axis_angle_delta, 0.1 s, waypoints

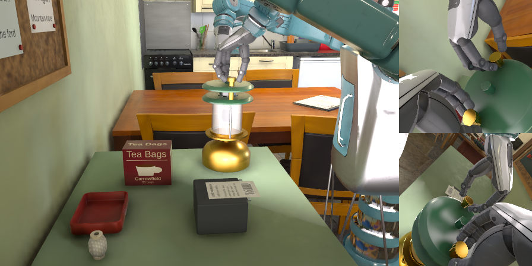R 489 -84 288, 1 -3 -100, -5 100 -3, 26, tips 15 26 124, 24 68 126, 6 67 125. L 449 28 288, -1 1 -100, -98 20 1, 25, tips 15 -27 124, 24 -67 125, 6 -67 125. Base. Camera 312 959 441, 23 -92 -32, -97 -24 0

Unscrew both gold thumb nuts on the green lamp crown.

right position: -0.1 0.1 0.1; rotation: 0.04 -0.01 -1.00 36.8; gripper: 2.6; thumb: 0.0 0.0 0.0; index: 0.0 0.0 0.0; middle: 0.0 0.0 0.0
left position: 0.0 0.1 0.1; rotation: -0.01 0.01 -1.00 36.8; gripper: 2.7; thumb: 0.0 0.1 0.0; index: 0.0 0.0 0.0; middle: 0.0 -0.1 0.0
base: 0.0 0.0 0.0
